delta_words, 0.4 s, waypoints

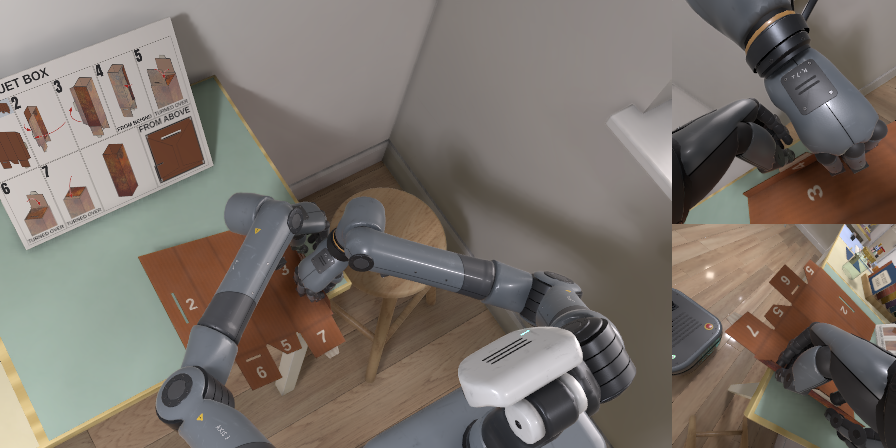R 169 1442 604, 17 98 12, -84 20 -50, 0, tips 18 43 121, 24 56 124, 6 57 124, -13 57 121. L 137 1406 680, 12 99 -2, -85 9 -52, 7, tips 17 -35 124, 25 -59 124, 6 -58 124, -14 -59 121. Base. Camera 1482, 12 88 46, 99 -13 0

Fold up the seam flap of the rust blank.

R left 2 down 12 near 1 tipaway 3 tipright 5t503518492i499487494m500497498r500498499 L right 3 down 6 away 3 tipaway 0 open 1t500501500i500500500m500499500r500500500 B500500500
